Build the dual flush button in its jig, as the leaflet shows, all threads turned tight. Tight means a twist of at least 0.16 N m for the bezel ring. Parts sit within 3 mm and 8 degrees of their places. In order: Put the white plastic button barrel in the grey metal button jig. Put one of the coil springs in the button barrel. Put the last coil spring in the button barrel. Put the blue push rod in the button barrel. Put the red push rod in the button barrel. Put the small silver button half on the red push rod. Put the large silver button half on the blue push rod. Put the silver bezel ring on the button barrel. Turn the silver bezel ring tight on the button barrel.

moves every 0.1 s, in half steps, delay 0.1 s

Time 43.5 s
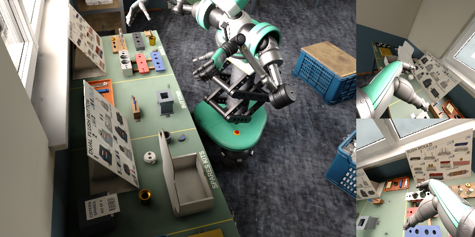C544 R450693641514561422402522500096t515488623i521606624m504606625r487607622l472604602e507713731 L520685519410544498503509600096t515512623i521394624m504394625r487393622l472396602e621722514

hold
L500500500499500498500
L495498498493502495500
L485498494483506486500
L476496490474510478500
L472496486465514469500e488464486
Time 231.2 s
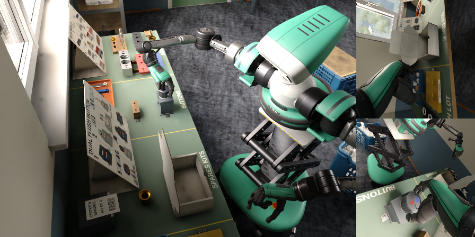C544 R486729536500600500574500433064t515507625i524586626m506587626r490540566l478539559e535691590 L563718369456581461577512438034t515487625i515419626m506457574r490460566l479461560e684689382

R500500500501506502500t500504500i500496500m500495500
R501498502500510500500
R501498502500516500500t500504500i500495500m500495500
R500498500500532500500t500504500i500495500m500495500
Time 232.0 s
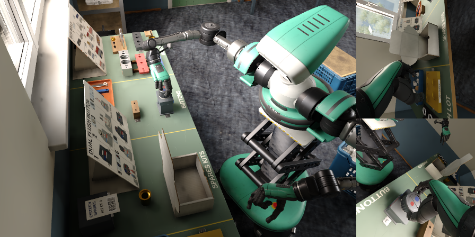C544 R486729536500600501544501410053t515511625i524580625m506579626r490540566l478539559e543686597 L563718369456581461577512438034t515487625i515419626m506457574r490460566l479461560e684689382

R499498503498612501500t502519498i499491500m500493498r500500497l501500497
R499496503498612501500t502520497i499491499m500492498
R501496502499610503500t502520497i499490499m500490498r500500497l501501497e576418505
R500496500499600503500i499489499r500500497l501501498
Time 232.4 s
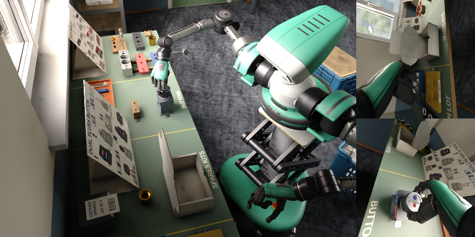C544 R485729536501600501468501405051t515513624i524579625m506578625r490540563l479539557e560674603 L564718369456581461577512438034t515487625i515419626m506457574r490460566l479461560e684689382

R500494500499590503500l500500498
R499496498499582503500r500500497l500500498
R501496497498578501500
R502496495498574501500r500501497l500501498e497442463
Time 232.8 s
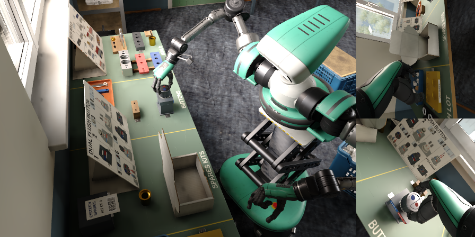C544 R486729537501600501417501444050t515513624i524579626m506578625r491540560l479540554e569655599 L564718369456581461577512438034t515487625i515419626m506457574r490460566l479461560e684689382

R501498497498580501500e482496492
R499498498498594501500e458522503
R497498499498608501500t502520497r499501499l500501499
R499500498498612501500
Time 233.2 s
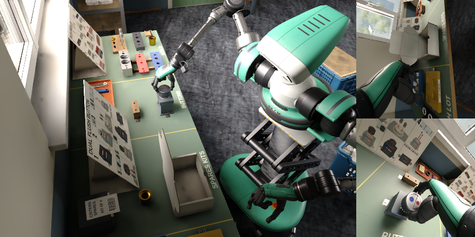C544 R486729536501600500400501497050t515513624i524578626m506578625r491541557l479541552e565650595 L564717369456581461577512438034t515487625i515419626m506457574r490460566l479461560e684689382

R499500498498614501500e403524465
R499500498500614500500r500501499l500501499e402520452
R502500499499614498500e413496432
R502500499499612498500e430480420
